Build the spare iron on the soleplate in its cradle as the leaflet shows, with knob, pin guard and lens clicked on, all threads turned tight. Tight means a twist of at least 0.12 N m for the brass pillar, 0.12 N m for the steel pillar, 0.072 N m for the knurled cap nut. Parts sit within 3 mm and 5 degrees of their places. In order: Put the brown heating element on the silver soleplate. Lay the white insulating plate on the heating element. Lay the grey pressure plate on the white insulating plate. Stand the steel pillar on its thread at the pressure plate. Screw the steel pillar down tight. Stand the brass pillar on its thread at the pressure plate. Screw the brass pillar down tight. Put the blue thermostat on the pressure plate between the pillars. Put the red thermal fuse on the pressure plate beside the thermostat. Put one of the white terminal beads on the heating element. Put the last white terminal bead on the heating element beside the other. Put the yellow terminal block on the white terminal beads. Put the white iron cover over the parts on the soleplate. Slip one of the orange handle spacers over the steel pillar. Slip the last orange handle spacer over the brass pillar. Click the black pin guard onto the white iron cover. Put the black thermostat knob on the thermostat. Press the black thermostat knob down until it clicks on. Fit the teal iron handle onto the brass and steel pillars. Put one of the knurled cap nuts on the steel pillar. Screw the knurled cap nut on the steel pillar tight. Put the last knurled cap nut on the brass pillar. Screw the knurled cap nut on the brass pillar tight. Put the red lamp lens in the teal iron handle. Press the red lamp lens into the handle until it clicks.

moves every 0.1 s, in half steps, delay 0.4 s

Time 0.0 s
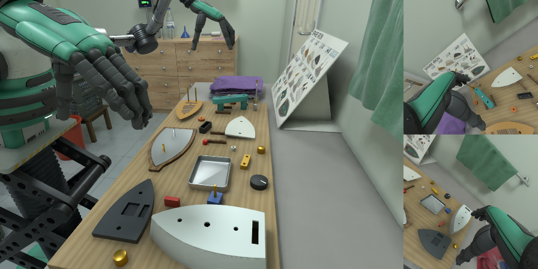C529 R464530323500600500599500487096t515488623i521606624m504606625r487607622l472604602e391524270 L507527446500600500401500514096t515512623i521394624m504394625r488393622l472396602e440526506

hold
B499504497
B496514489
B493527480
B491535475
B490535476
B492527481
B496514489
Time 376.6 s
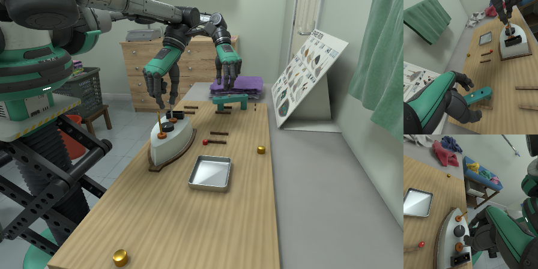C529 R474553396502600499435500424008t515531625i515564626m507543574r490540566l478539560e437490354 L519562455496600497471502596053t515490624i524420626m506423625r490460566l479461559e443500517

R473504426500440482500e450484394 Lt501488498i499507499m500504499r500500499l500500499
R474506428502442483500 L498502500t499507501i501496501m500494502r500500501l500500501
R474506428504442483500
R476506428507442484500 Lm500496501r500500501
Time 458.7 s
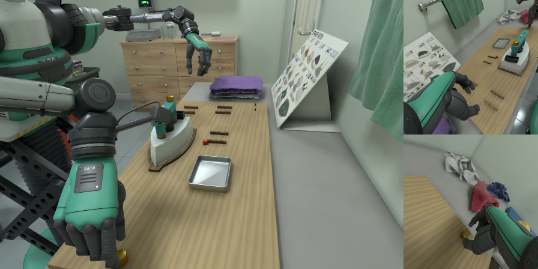C529 R464577307501600497513497401018t515524624i515570625m507544573r490541566l479539560e392498292 L492552467483597480426500568036t515479625i524427626m507428626r490460566l479461559e412508537

Re502512500
R500502500
hold
hold
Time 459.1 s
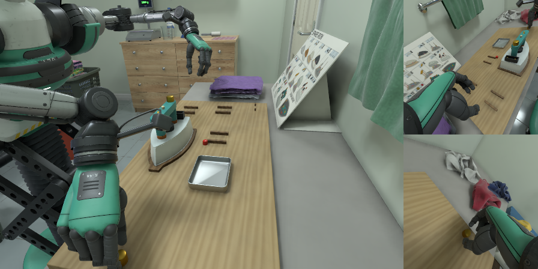C529 R464581307501600497513497401018t515524624i515570625m507544573r490541566l479539560e394500292 L492552467483597480426500568036t515479625i524427626m507428626r490460566l479461559e412508537

R500498500t500502500i500498500
R500498502t500504500i500496500
hold
Rt500503500i500496500
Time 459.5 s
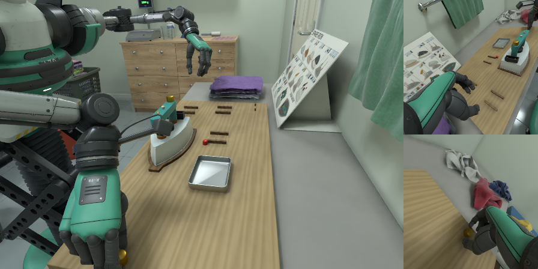C529 R464583307501600496513496401018t515524624i515570625m507544573r490541566l479539560e394501292 L492552467483597480426500568036t515479625i524427626m507428626r490460566l479461559e412509537

Rt500503500i500496500
Ri500496500
Rt500503500i500496500
Rt500503500i500496500
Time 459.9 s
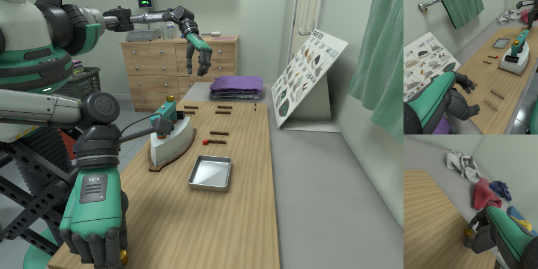C529 R464582307501600496513496401013t515527624i515567625m507544573r490541566l479539560e394501292 L492552467483597480426500568036t515479625i524427626m507428626r490460566l479461559e412509537

Rt500499500i500499500
R500498500t500506499i501493498r500500499l500500499
R500494500t501513496i502487495m500500497r500500497l500500497
R500488500t502518494i503483494l501500497
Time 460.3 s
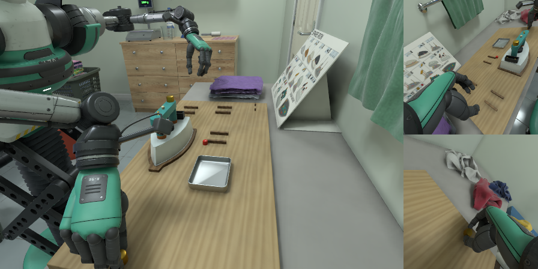C529 R464582307501600496513496401009t515529624i515563625m507544574r490541566l479539560e394501292 L492552467483597480426500568036t515479625i524427626m507428626r490460566l479461559e412509537

R498474500m500500497r500500497
R498460502502498502500t502518494i503484494m500500497r500500497l501501497
R501446514502488502500m500500497
R503440532500476500500t501517495m500500497r500500497
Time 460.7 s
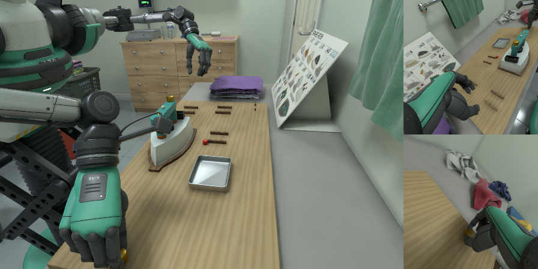C529 R464582307501600496513496401007t515530624i516561625m507544572r490541564l479539558e394501292 L492552467483597480426500568036t515479625i524427626m507428626r490460566l479461559e412509537

R506446562500464500500i502483494m500500497r500500497l500500498
R507454585500456500500
R509458596500450500500m500500497r500501497l500500498e517476511
R510458600500448500500e522472516
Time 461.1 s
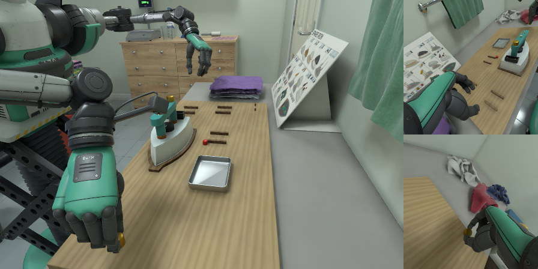C529 R464572310500600497519497402006t515531624i516561625m507544569r490540561l479540555e391499291 L492552467483597480426500568036t515479625i524427626m507428626r490460566l479461559e412509537

R510458600500446500500t502517494m500500497l500501499
R508460599500446500500
R510460598502444500500m500501498r499501499l500501499
R510458598502444500500
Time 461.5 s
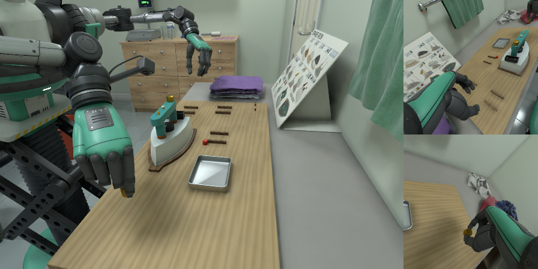C529 R465562328502600497551496414007t515531624i515561625m507544565r490541558l479540552e392495292 L492552467483597480426500568036t515479625i524427626m507428626r490460566l479461559e412508537

R508458599502446500500
R508458599500448500500e528470524
R509458596500450500500e528470526
R510460592502454500500e529476528
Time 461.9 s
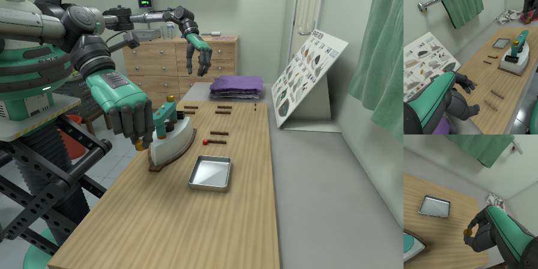C529 R467554349503600498581496442007t515531624i515561625m507545563r490542556l478541551e397490295 L492552467483597481426500568036t515479625i524427626m507428626r490460566l479461559e412508537

R508476580502462500500e528484524
R506488564502470500500
R504508538502480500500
R502524516502490500500
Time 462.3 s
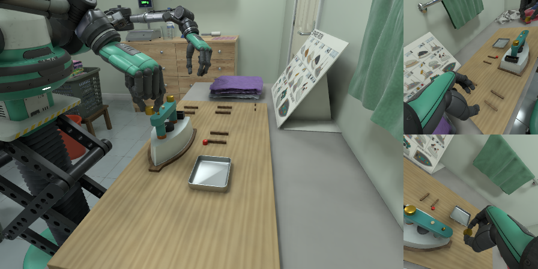C529 R469545370503600498597497476007t515531624i515561625m507545562r490542556l478541551e403484300 L492552467483597481426500568036t515479625i524427626m507428626r490460566l479461559e412508537

R500520502502496500500
hold
hold
hold
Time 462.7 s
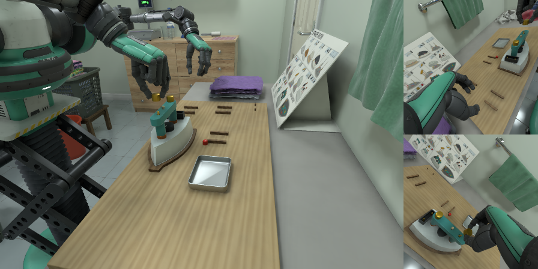C529 R470545382503600499600497496007t515531624i515561625m507545562r490542556l478541551e409482305 L492552467483597480426500568036t515479625i524427626m507428626r490460566l479461559e412508537

R500506500498500500500
R500514500
R500518500498500500500
R498516500496500501500
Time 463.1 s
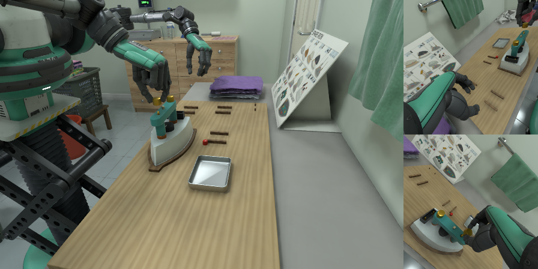C529 R470546382503600500600497497007t515531624i515561625m507545562r490542556l478541551e409483305 L492552467483597480426500568036t515479625i524427626m507428626r490460566l479461559e412508537

R498510500
R500506500
R500504500
R500504498
